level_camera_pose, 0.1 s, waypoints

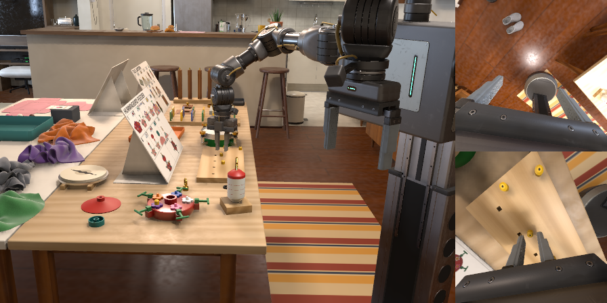R -14 540 1724, 0 100 0, 93 0 -36, 25. L 216 228 717, 0 100 0, -52 0 85, 110. Base. Camera 597, 0 31 95, 100 -2 0
R496635681500600500593500464025 L554557429500600500448500585110 B500500500

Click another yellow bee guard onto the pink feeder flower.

R496640681 B500500501
